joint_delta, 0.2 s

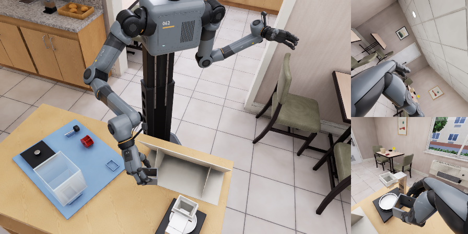R joints 5 44 -9 100 38 -50 53, 616 -349 257, 21 46 -86, 91 -42 0, 44, tips 16 18 124, 26 78 125, 6 79 125, -14 43 56. L joints -4 -5 76 123 -89 72 -147, 340 483 543, 82 -56 14, -57 -82 1, 96, tips 17 13 122, 29 -106 123, 6 -107 125, -18 -107 121. Torso joints 940. Base. Camera 1077 -512 1105, -60 34 -73, 43 90 7

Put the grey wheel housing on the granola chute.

R577452476470398443599485t503530492i499483497m500485496r500500500 L500501500499500500500500 B500500500
